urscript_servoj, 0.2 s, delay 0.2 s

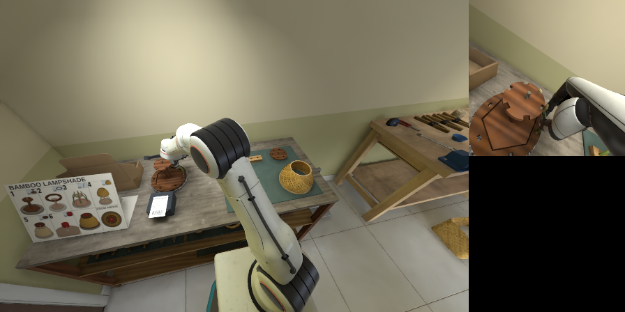R joints -32 35 95 -58 23 72, 695 353 131, 6 9 -99, 100 3 6, 0, tips 22 53 176, 23 81 178, 9 64 89, -14 61 80, -30 58 74. Torso joints 573. Base. Camera 21 142 822, 69 -14 -71, -19 -98 0
servoj([-0.5574, 0.6030, 1.6597, -1.0169, 0.3927, 1.2575])
rq_move(255)
set_thumb([0.022, 0.053, 0.176])
set_index([0.023, 0.081, 0.178])
set_middle([0.009, 0.064, 0.089])
set_ring([-0.014, 0.061, 0.080])
set_little([-0.030, 0.058, 0.074])
set_torso([0.573])
set_base([0.000, 0.000, 0.0000])

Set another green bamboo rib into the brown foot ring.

servoj([-0.5644, 0.6116, 1.6451, -1.0053, 0.4090, 1.2285])
set_thumb([0.023, 0.062, 0.173])
set_index([0.024, 0.072, 0.175])
set_middle([0.009, 0.063, 0.090])
set_base([0.000, 0.000, 0.0007])
